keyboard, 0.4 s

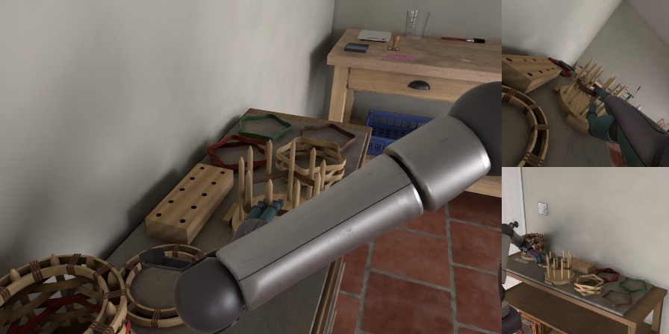R 14 473 487, 16 89 42, 31 -45 84, 49, tips 25 82 91, 26 142 99, 3 151 105, -9 34 65, -19 35 60. Base. Camera 525, 1 52 86, 100 -1 0

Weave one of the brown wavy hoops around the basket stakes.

> x12 index 2 4 -4 middle 3 9 -9
